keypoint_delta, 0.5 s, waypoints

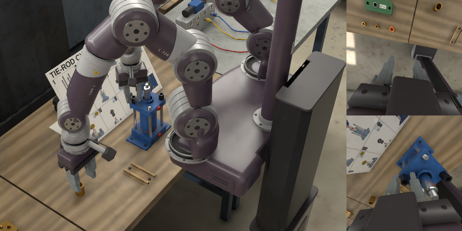R -131 1145 1342, 1 100 0, 96 -1 28, 28. L -225 1019 876, -1 100 0, 58 0 82, 46. Base. Camera 1321, 0 67 74, 100 0 0

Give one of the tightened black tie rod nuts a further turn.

R501503500525500507472500491 L500500500500500500500500500 B500500500
